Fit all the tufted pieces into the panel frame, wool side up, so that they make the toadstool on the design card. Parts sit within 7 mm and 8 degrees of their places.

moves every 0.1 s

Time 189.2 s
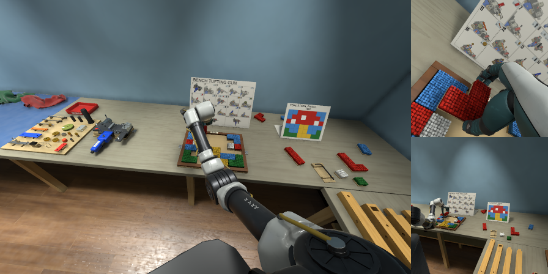C544 R504632400500600500507500600074t515503625i524592625m506592625r490542556l478542551e521610303 E474538

R503504498
R506510498500501500500
R506513498
R504512499
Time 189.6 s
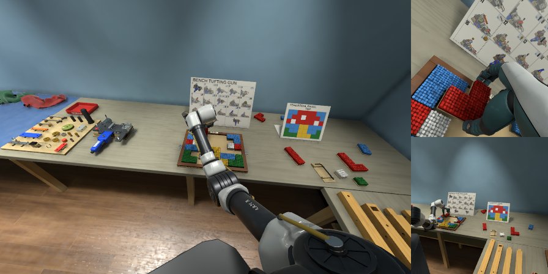C544 R506636400500600500508500600074t515503625i524592625m506592625r490542556l478542551e522612302 E474538

R502510498
R500507499
R499504498
R499502497
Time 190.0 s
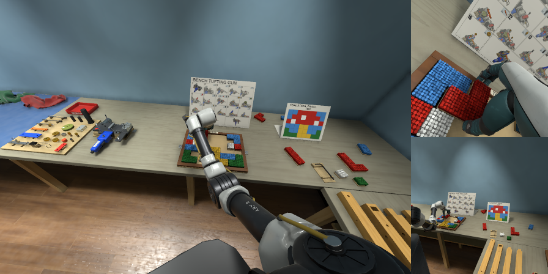C544 R506640400500600500508500600074t515503625i524592625m506592625r490542556l478542551e523613300 E474538

R500502498
R500504499
R498504499
R496503500
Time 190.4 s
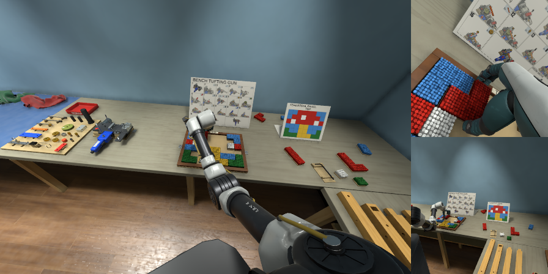C544 R505642400500600500508500600074t515503625i524592625m506592625r490542556l478542551e523614300 E474538

R496501500
R498500499t501512500i499494501m499494500r500501500
Rt500504500i500498500m500498500r500501500
R500499498t500499500i500501500m500501500r500499500
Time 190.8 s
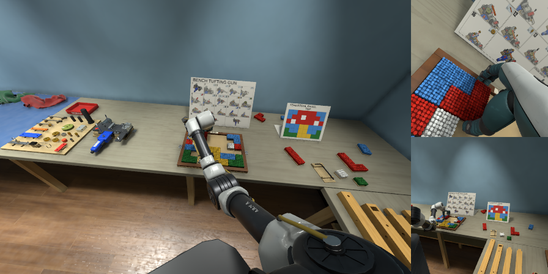C544 R505643400500600500508500600075t515502624i524593625m506593625r490543556l478542551e523613300 E474538

Rt500497500i500503500m500503500r500499500
Rt500495500i500505500m500505500
Rt500494500i500505500m500506500r500500503l500499501
Rt500496500i500502500m500504500r500499504l501498505
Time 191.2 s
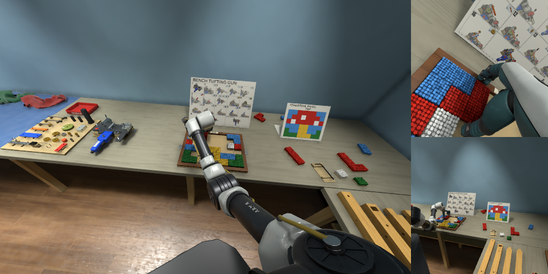C544 R505643400500600500508500600087t515496624i524598625m506598625r490542558l478541552e523613300 E474538

Rr500499507
Rl500499503
Rr500499504l500500502
Rr500500502l500500502
Rr500500502
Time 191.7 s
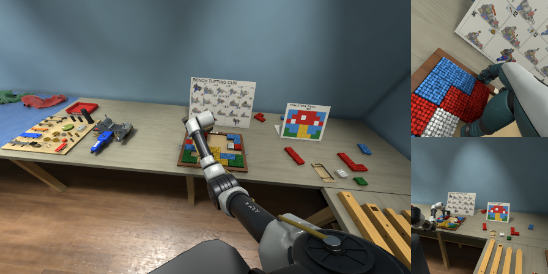C544 R505643400500600500508500600088t515495624i524598625m506599625r490540565l478539558e523613300 E474538

Rl500500502
R500497499
R500489499
R501480499t500506500i500493500m500494500
R507470499500498500500t500512500i500487500m500488500
